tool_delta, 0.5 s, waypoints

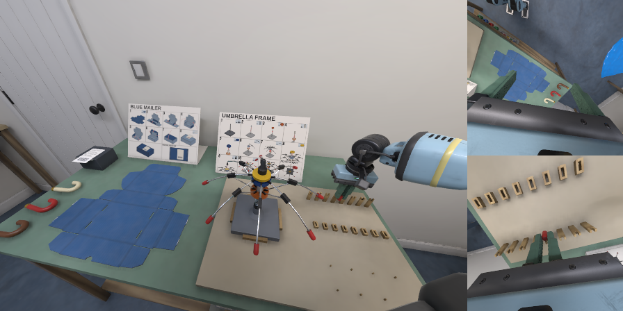R 398 456 382, -1 100 -1, -97 -1 23, 12. L -513 65 78, 0 100 0, -98 0 -21, 110. Base. Head -12 36. Camera 1357, 0 59 81, 100 0 0

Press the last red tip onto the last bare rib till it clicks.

R466504505500499493498 L499500500 B500500500
